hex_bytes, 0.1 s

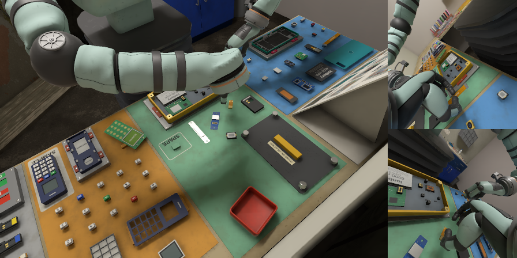R 48 458 450, 2 100 5, 23 -5 97, 12, tips 14 21 91, 15 56 91, 5 36 63. L 86 441 568, 0 100 0, 82 0 57, 0, tips 15 -29 90, 16 -46 93, 5 -36 58. Base. Camera 500, -7 80 59, 100 9 0

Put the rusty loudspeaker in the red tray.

89D86F804816810692DD68008177FF80080A80C800800800800800800800800800FFF800800800800800800800800800800800800
